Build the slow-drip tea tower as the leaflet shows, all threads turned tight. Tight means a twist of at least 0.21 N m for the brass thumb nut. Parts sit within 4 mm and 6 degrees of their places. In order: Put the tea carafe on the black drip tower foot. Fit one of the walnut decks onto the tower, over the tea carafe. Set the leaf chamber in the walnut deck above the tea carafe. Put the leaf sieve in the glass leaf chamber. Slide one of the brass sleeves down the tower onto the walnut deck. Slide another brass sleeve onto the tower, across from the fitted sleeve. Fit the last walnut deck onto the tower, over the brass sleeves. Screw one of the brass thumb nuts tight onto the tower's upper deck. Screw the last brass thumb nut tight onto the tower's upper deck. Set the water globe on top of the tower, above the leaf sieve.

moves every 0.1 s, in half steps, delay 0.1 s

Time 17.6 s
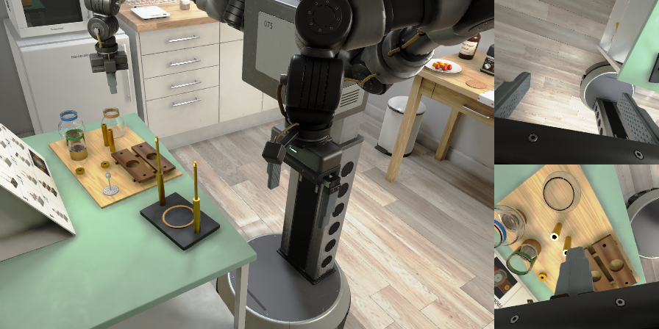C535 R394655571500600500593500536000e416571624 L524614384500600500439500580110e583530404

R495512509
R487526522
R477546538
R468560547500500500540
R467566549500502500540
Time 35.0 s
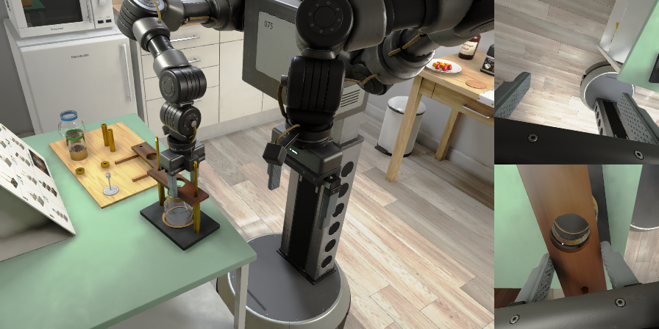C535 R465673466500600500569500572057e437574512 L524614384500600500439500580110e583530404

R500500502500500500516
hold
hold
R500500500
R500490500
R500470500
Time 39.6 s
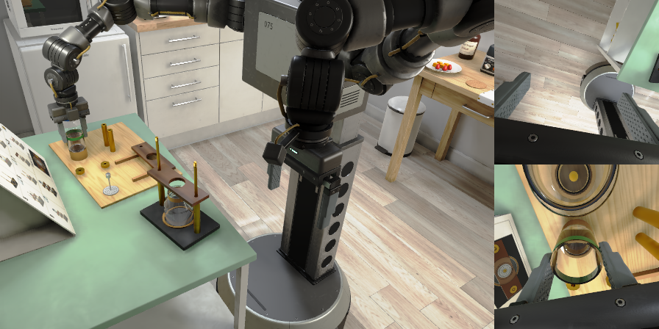C535 R365686545500600500579500561055e404585582 L524614384500600500439500580110e583530404

R500500500500500500490
R500500500500500500490
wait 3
R500480502
R500458500
R502424498
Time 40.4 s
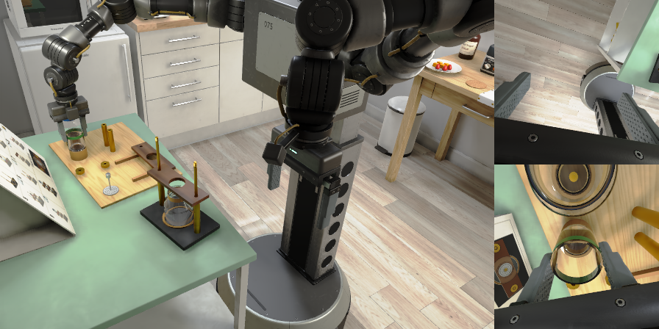C535 R365684546500600500579500561055e404585582 L524614384500600500439500580110e583531404

R503404493
R508396473
R515408447
R522432418
R528456399
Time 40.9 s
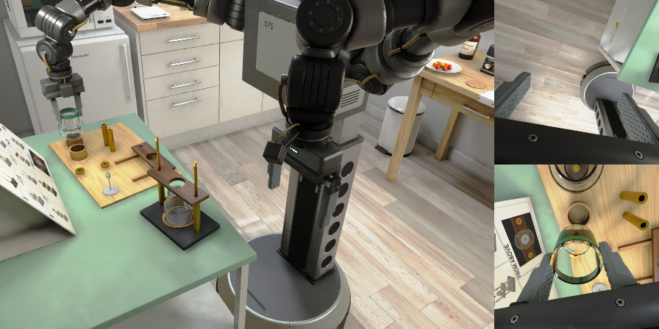C535 R367662539499600500579501561055e406572583 L524614385500600500439500580110e583530404

R534472390
R539478391
R545478394
R550478398
R558478401
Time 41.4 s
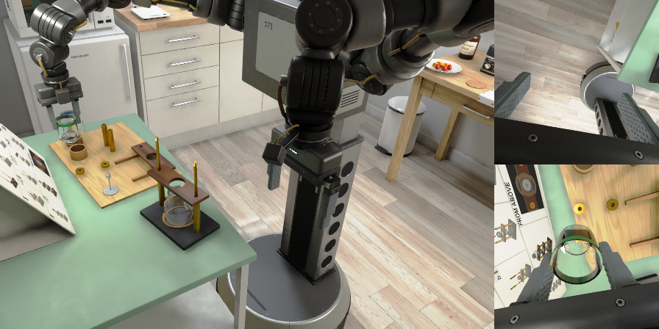C535 R376655512500600500579500561055e409568563 L524614384500600500439500580110e583530404

R565478406
R572478411
R579478418
R586478425e531470449
R593476432e533466451
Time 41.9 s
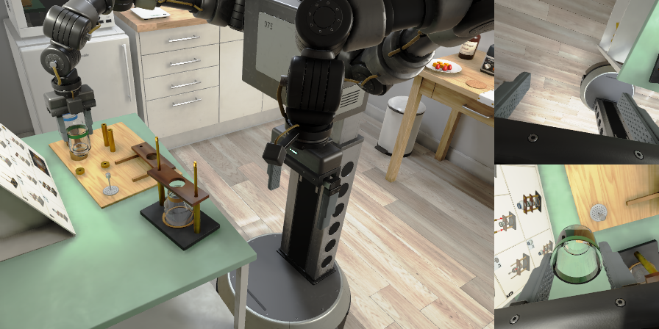C535 R394650489500600500579500561055e415565546 L524614384500600500439500580110e583530404

R599476441e530472457
R604478449e529472465
R607476458e532466467
R608476466e530470471
R611478472e527478474
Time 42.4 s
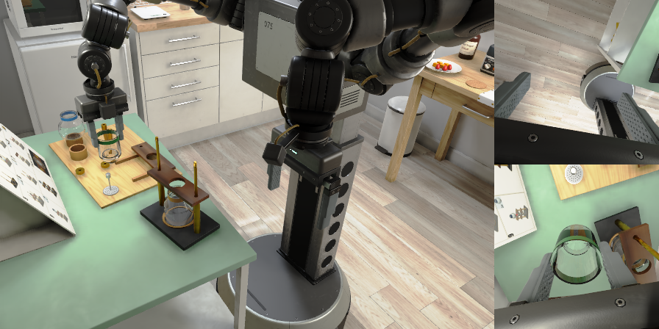C535 R422643475499600500579500561055e424556534 L524614384500600500439500580110e583531404

R612482476e532474469
R611500484e532478469
R608520492e526496468
R603540497e519518465
R589546499
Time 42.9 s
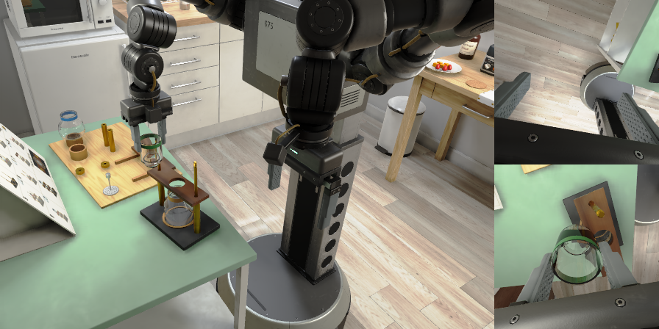C535 R447644471499600500579501561055e430552528 L524614384500600500439500580110e583530404

R567542500
R547532501
R522518501
R508506501
hold
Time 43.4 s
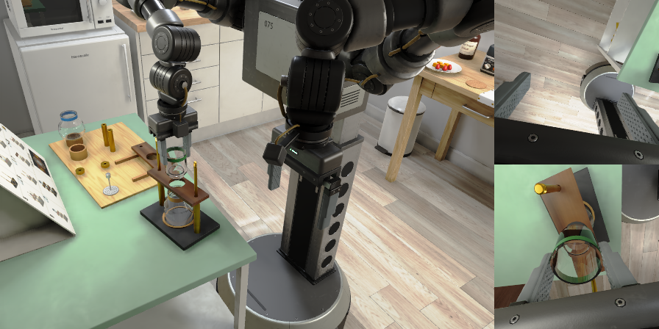C535 R460652471500600500579500561055e433558521 L524614384500600500439500580110e583530404

hold
hold
R498506500
R498512500
R500516500
R500516500
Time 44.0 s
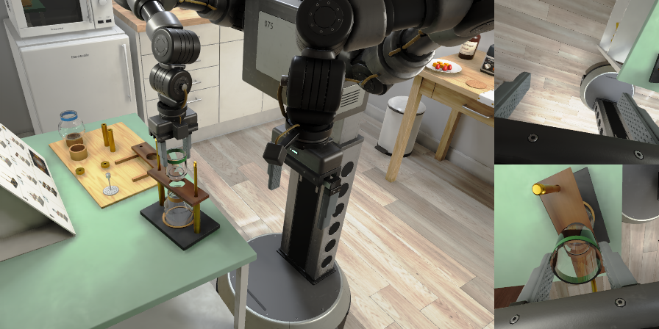C535 R459654471500600500579500561055e433560521 L524614384500600500439500580110e583530404

R500524500
R500532502
R500532502
R500526500
R500514500
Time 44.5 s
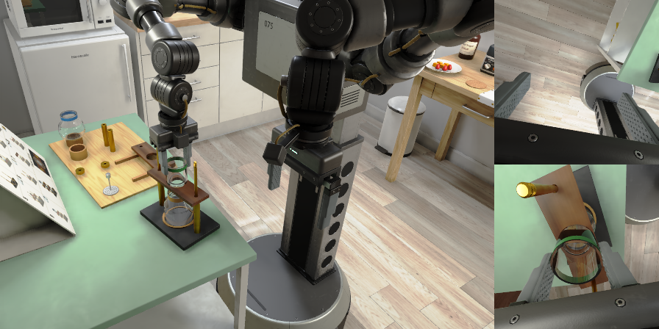C535 R459661471500600500579500561055e432564519 L524614384500600500439500580110e583530404

hold
hold
R500500500500500500516
hold
hold
hold
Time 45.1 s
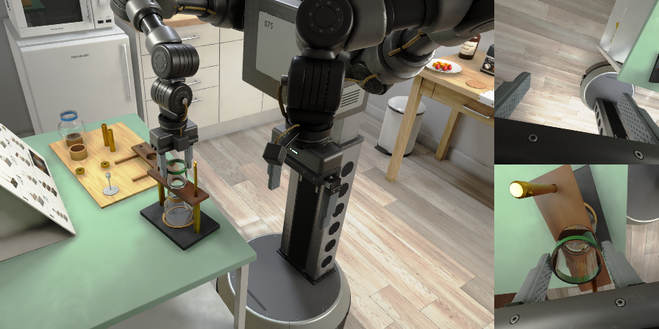C535 R459662471500600500579500561069e432565519 L524614384500600500439500580110e583530404

R500488502
R500468502
R487444508
R468424517500498500500
R442418529500496500500
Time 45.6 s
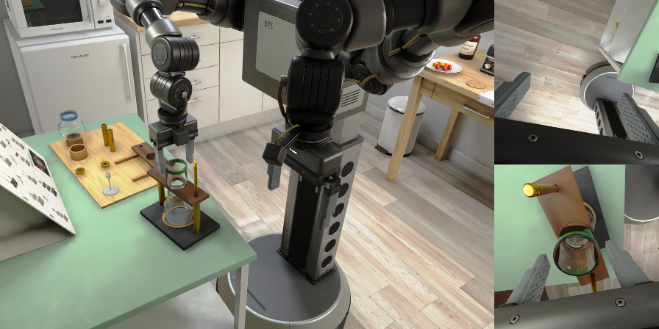C535 R458654472500600500579500561071e431558523 L524614384500600500439500580110e583530404

R421426540500494498500
R406454548500492498500
R399480553500492500500
R400516551500492500469e464502560
R410550546500494500500e466522545
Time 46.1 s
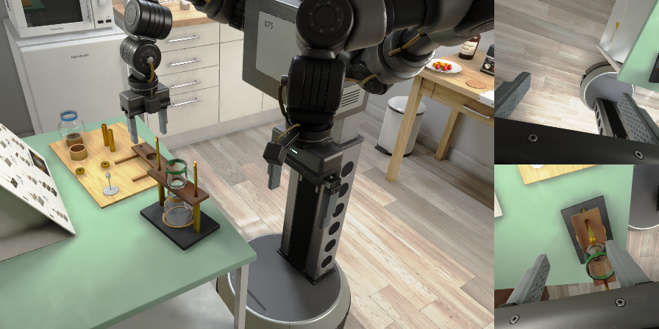C535 R437642483500600500575500566071e422551541 L524614384500600500439500580110e583530404

R419576540500494502500e464546533
R427588537500494502500
R430594534500494500500
R432594534500496500500
R434592534500496500500
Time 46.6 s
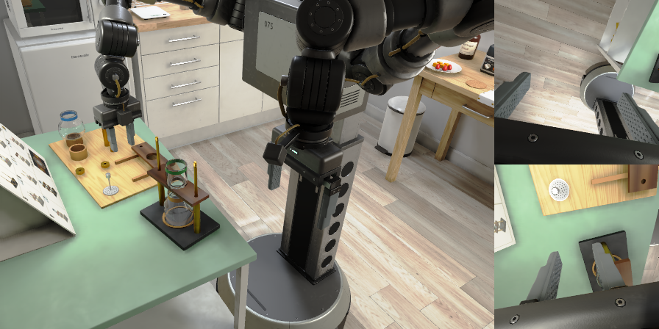C535 R419659491500600500572500569040e415562547 L524614384500600500439500580110e583530404

R438588533500496502500
R447576528500496502500
R460556520e488548514
R475532512498498500500e492536511
R489514506e495518509
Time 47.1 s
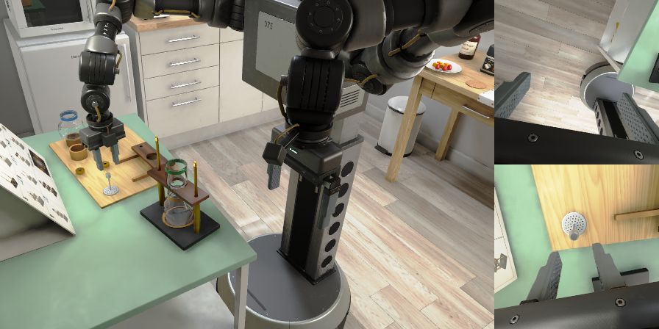C535 R405680499500600500570499572040e411577550 L524614384500600500439500580110e583530404

Re498506502
hold
hold
R501516504
R501530506
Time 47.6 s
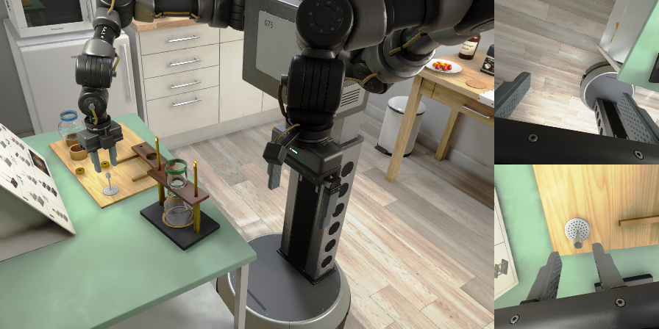C535 R404681499500600500569500572040e410579551 L524614384500600500439500580110e583530403

R501538506
R500534502500500500460
R500522500
R500512500
hold
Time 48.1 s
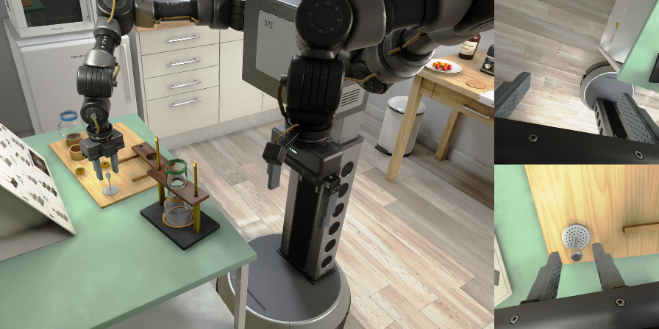C535 R404689500500600500570500572035e410584551 L524614384500600500439500580110e583530403

hold
hold
hold
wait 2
R502478498
R503456495
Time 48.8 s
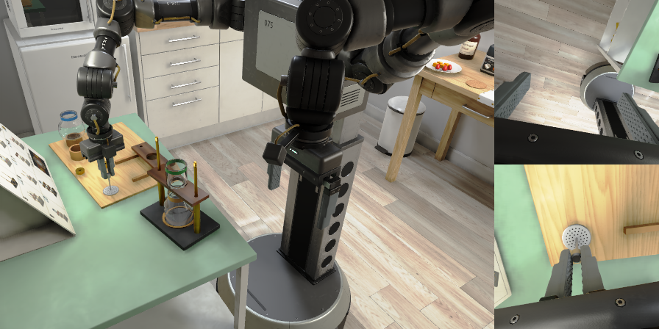C535 R404689500500600500569500572012e410585551 L524614384500600500439500580110e583530403

R511430478
R524418460
R538416440
R548420428
R556424425
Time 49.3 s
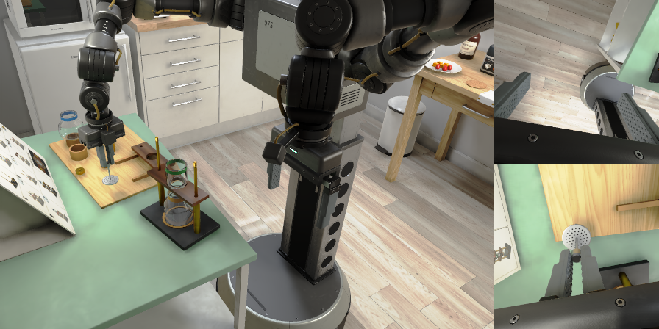C535 R408673493500600499570500572012e412574547 L524614384500600500439500580110e583530403

R561424431
R568426440
R575424447
R580426456
R586426463
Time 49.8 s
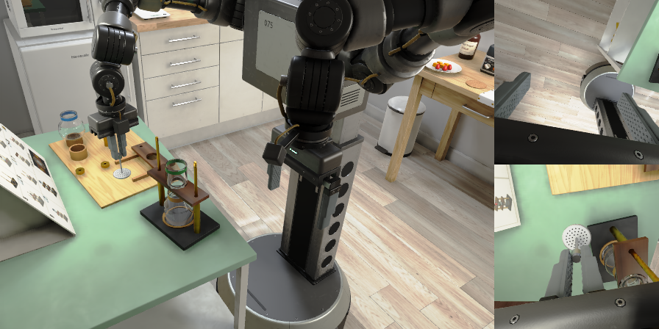C535 R424654476500600500570500572012e421563534 L524614384500600500439500580110e583530403

R591432475e547440473
R597440484e549436477
R603462497
R602482503
R582502506
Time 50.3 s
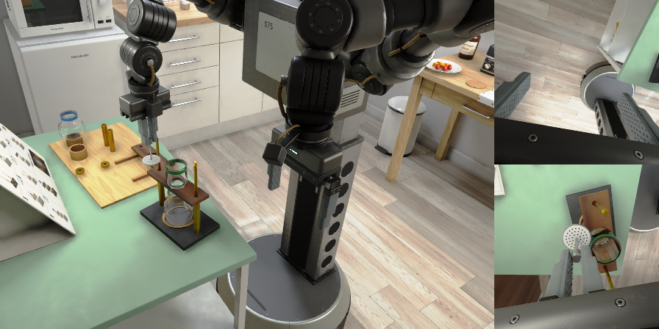C535 R447639471500600500570500572012e432550528 L524614384500600500439500580110e583530404

R553510504
R527510502
hold
hold
hold
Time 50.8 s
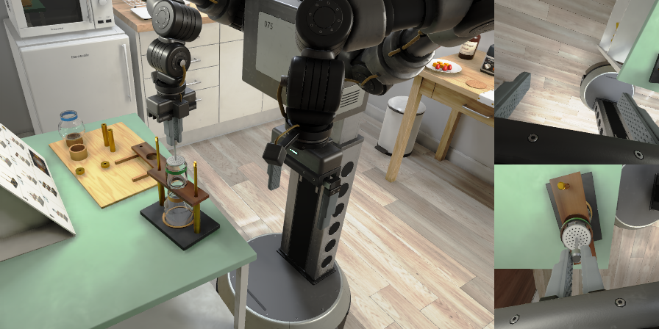C535 R459640471500600500569500572012e434550525 L524614384500600500439500580110e583530404

R500506500
R500514500
R500516500
R500516500
R500526500
R500540500
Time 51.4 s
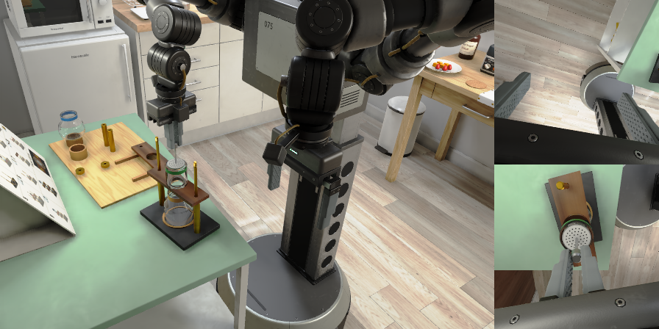C535 R459643471500600500569500572012e434552524 L524614384500600500439500580110e583530404

R500552500
R500556500
R500546500
R500530500
R500514502
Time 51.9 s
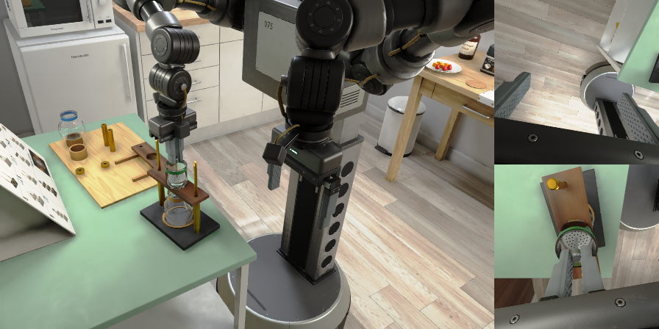C535 R459655471500600500569500572012e432561521 L524614384500600500439500580110e583530404

R500504502
hold
hold
R500500500500500500510
R500498500500500500509
R500480502
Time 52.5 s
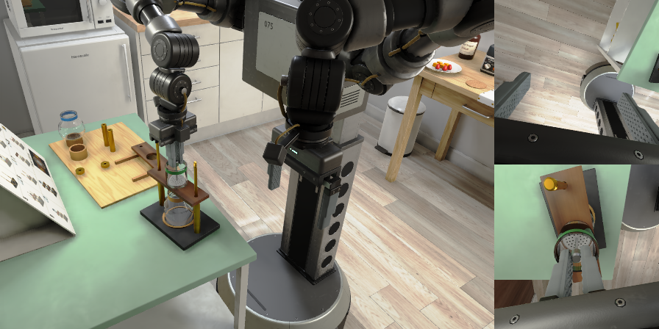C535 R459656471500600500569500572012e432561521 L524614384500600500439500580110e583530404

R497460505
R483438521
R466430543
R447442568
R433466582502500500500e456468587
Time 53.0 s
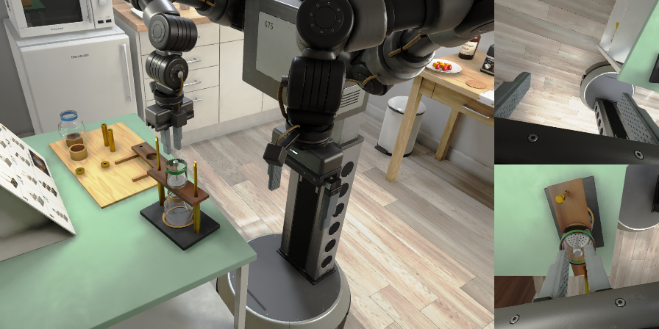C535 R455644477500600499569500572021e428552531 L525614384500600500439500580110e583530404

R424492590e451484592
R424510590
R430526587
R432538587
R432546585
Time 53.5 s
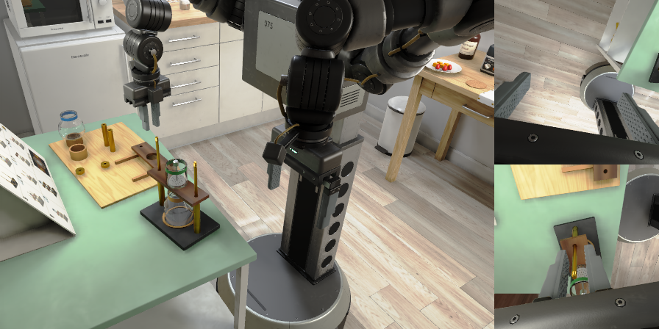C535 R437644498500600500569500572021e416553554 L524614384500600500439500580110e583530404

R431546583500500500521
R432548585
R432548585e478530584
R433548582
R433546582
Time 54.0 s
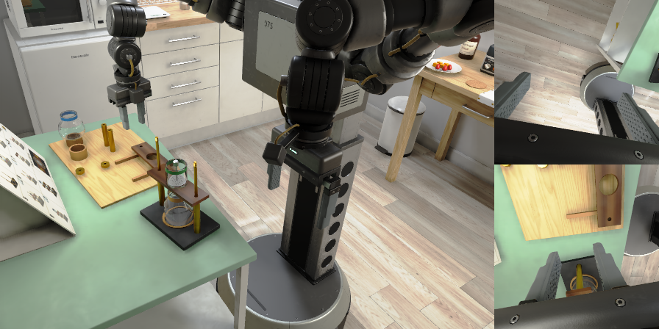C535 R422655517501600500569500572042e409560572 L524614384500600500439500580110e583530404

R433546582
R432548585
R432548585
R433546582e500542573
R435544580e502546572
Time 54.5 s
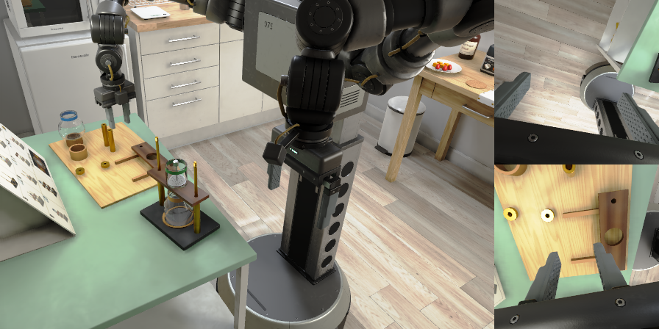C535 R404667538501600500569500572042e407569592 L524614384500600500439500580110e583531404

R440542573e505540560
R452534560e506522540
R468524541
R483510519
hold
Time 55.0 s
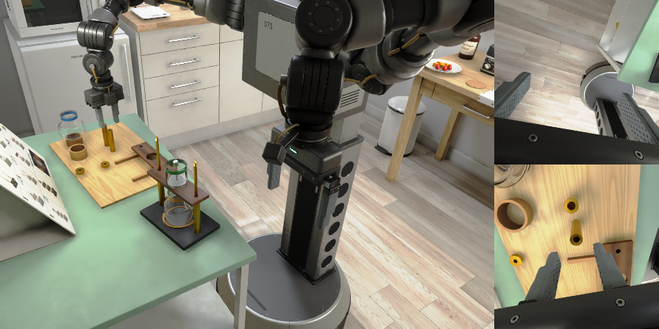C535 R391677555501600500569500572042e408577605 L524614384500600500439500580110e583531404

hold
hold
hold
R500514502
R500528502
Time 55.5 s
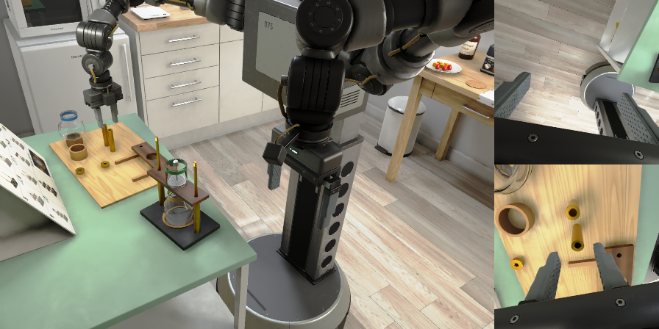C535 R390677555500600500569500572042e408578605 L524614384500600500439500580110e583531404

R500542502
R500544502
R500542502
R500532500500500500460
R500520500500500500460
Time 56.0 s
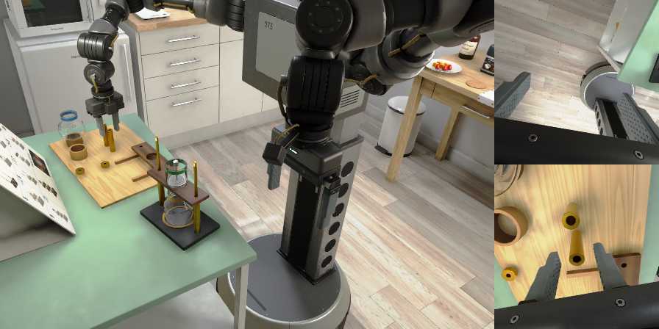C535 R390687556500600500569499572042e407584603 L524614384500600500439500580110e583531404

R500510500498500500460
hold
R500500500500500500473
hold
hold
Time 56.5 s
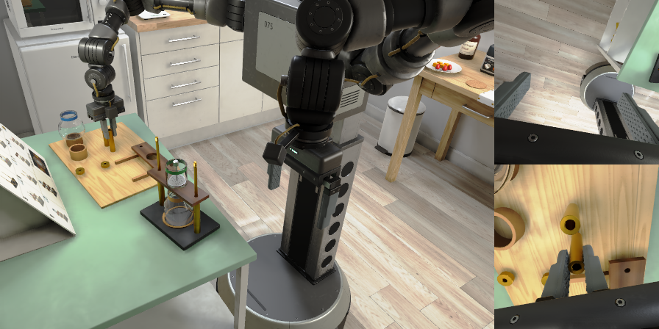C535 R390689556500600500569500572017e407584603 L524614384500600500439500580110e583531404

hold
hold
hold
R500480500
R502456500
R505426495
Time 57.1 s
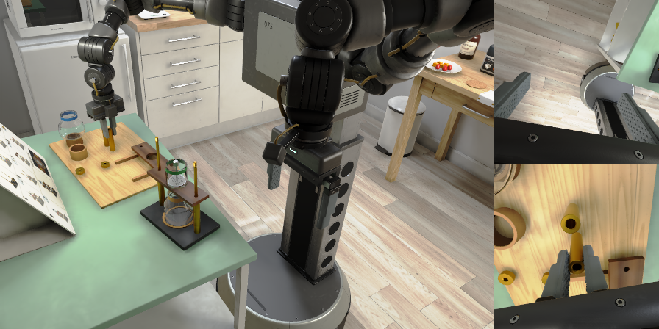C535 R390685556500600500569500572017e407582604 L524614384500600500439500580110e583531404

R512406486
R527406466
R544418443e499448468
R556432427
R561438418
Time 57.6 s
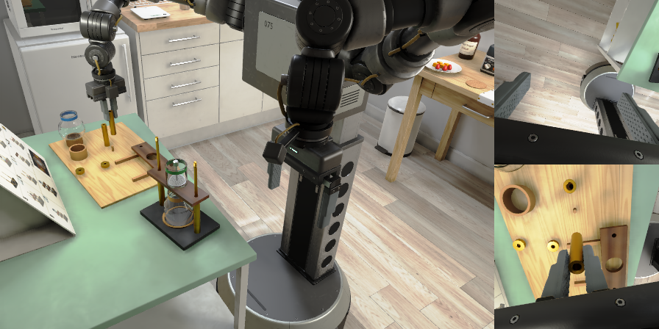C535 R398665546500600500570500572017e408570600 L524614384500600500439500580110e583530404

R563444418
R563446418
R563446418500500500500
R563444416e510454418
R565444416e520440414
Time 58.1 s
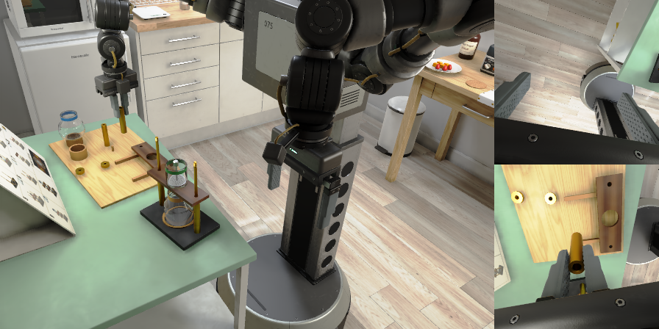C535 R412652527500600500569500572017e408563586 L524614384500600500439500580110e583530404

R563446418e528436415
R565444418e532442416
R563444418e533454418
R563444418e535460420
R561446418e539462422
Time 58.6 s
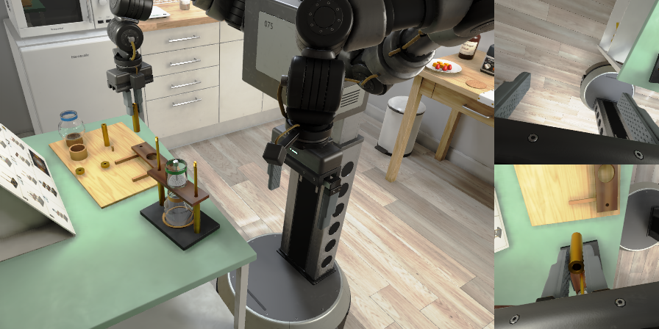C535 R430637505500600500570500572017e416548561 L524614384500600500439500579110e583530404

R561448420
R556454427
R544466443
R531480461
R516492482
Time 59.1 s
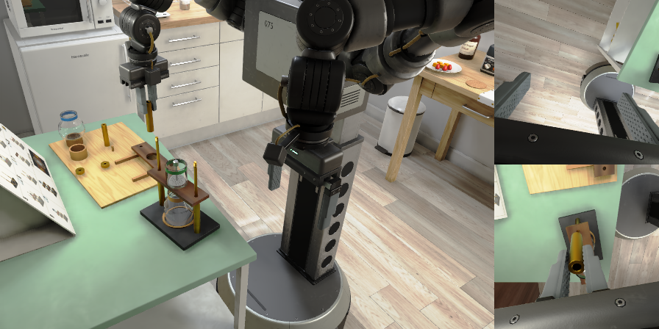C535 R442628488500600500569500572017e425541546 L525614384500600500439500580110e583530404

hold
hold
hold
hold
R507500493
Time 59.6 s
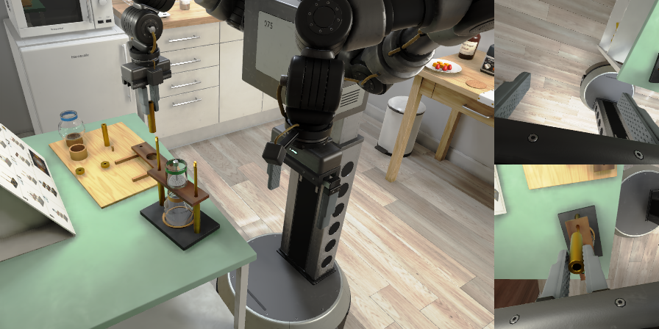C535 R443627488500600500569500572017e425541545 L524614384500600500439500580110e583530404

R512500488
R514502486
R512504488
R507506493
R502510498
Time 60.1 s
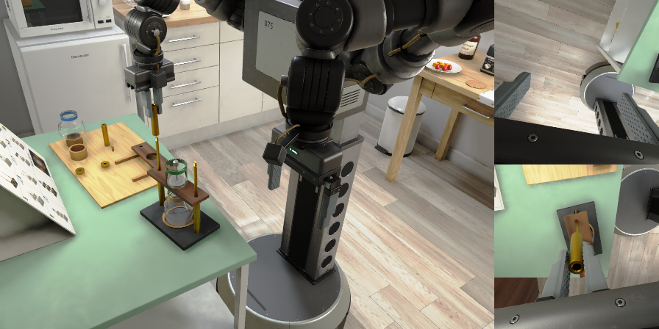C535 R445628485500600500569500572017e427542542 L524614384500600500439500580110e583530404

R500512500
R500512502
R500512502
R500516500
R500526500
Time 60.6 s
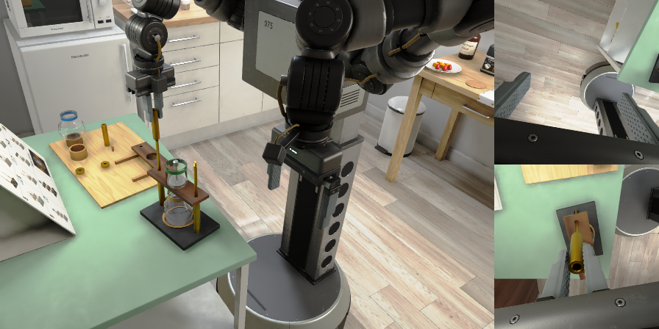C535 R445631485500600500569500572017e426544541 L524614384500600500439500580110e583530404

R500536500
R500550502
R500560500
R500566500
R500566500
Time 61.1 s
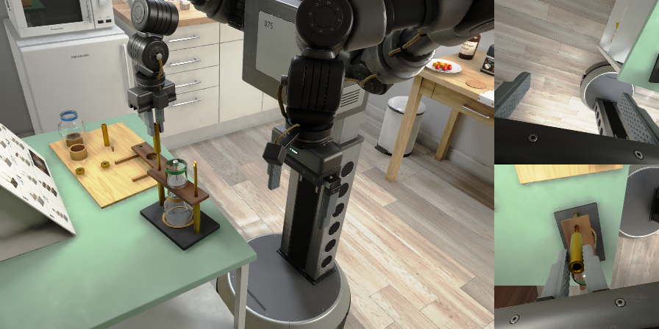C535 R445643485500600500569500572017e424551538 L524614384500600500439500580110e583530404

R500560502
R500548500e496528488
R500534500
R500522500
R500510500
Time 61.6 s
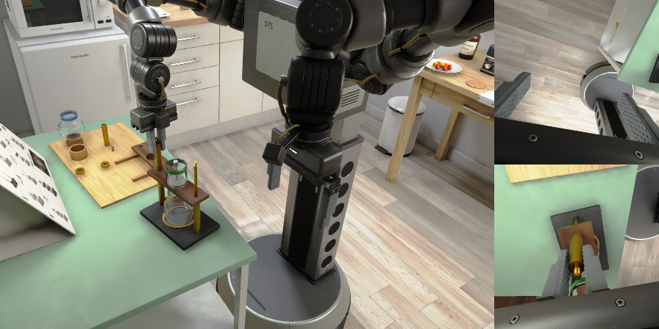C535 R445656485500600500569500572017e422559535 L524614384500600500439500580110e583530404

hold
hold
R500502500500500500516
hold
hold
hold
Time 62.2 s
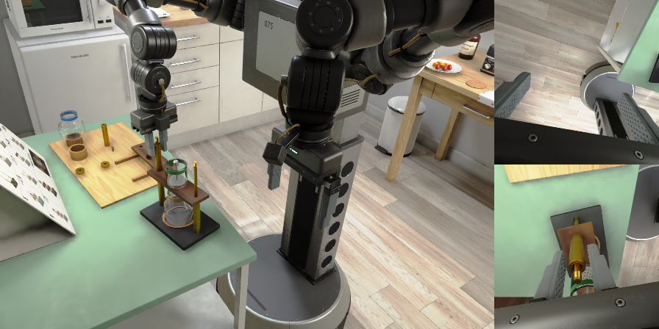C535 R445657485500600500569500572033e422561535 L524614384500600500439500580110e583530404

R500488502
R500468502
R494446511
R479432525
R461448550
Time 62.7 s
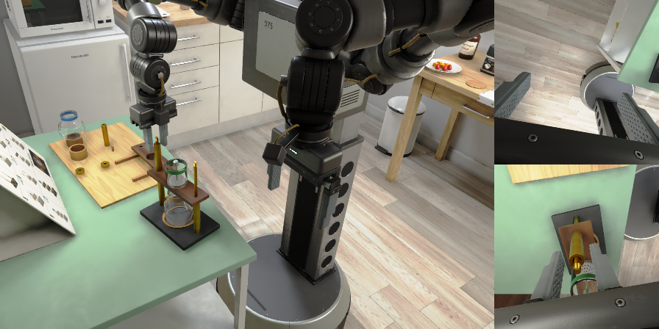C535 R445651486500600500569500572033e422557537 L524614384500600500439500580110e583530404

R444488573
R432524589
R427540594e459522593
R428542591500502500500
R430540591
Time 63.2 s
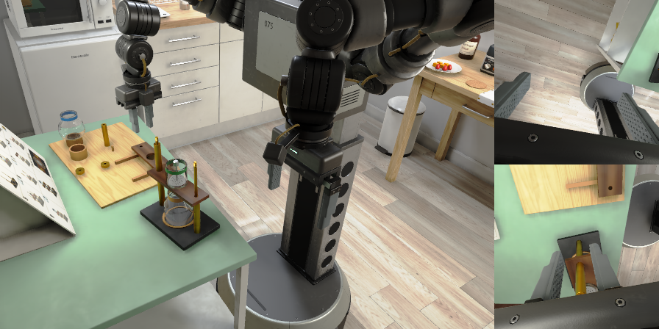C535 R431649503500600500569500572033e414555557 L524614384500600500439500580110e583530404

R432540589
R430540589
R430542591500500500509
R430542591e492526586
R430540591500502500500
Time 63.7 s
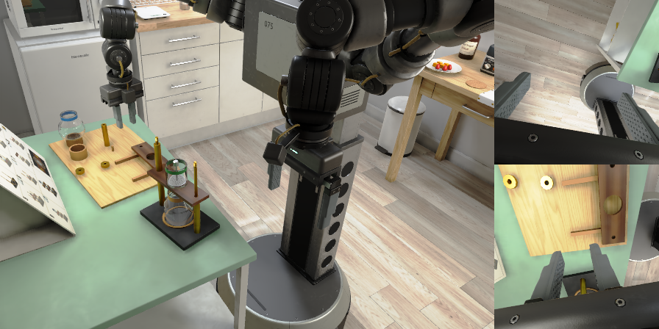C535 R414659525500600500570500571036e408563580 L524614384500600500439500580110e583530404

R430538589e498538585
R430540591e500552585
R430542591e505542574
R430540589
R433538584500502502500
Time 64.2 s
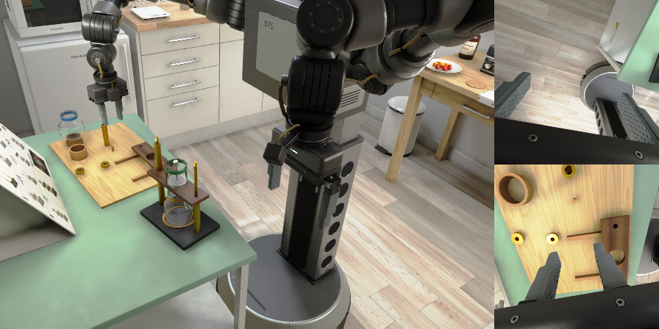C535 R396670548501600500571500571042e407573601 L524614384500600500439500580110e583530404

R444532573e509534545
R459524554e507530533
R475514534e505518521
R488506514e501508508
hold
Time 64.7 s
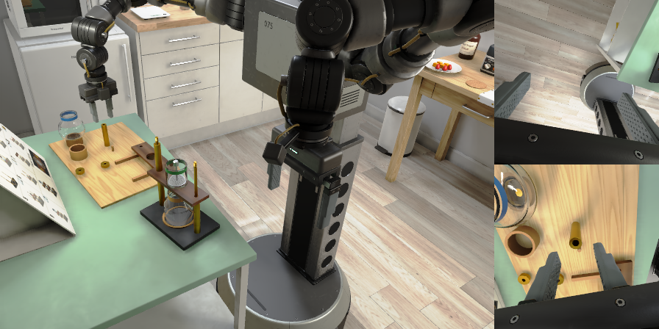C535 R383677565500600500571500570042e409580612 L524614384500600500439500580110e583530404

hold
hold
R502514500
R502528500
R500542500
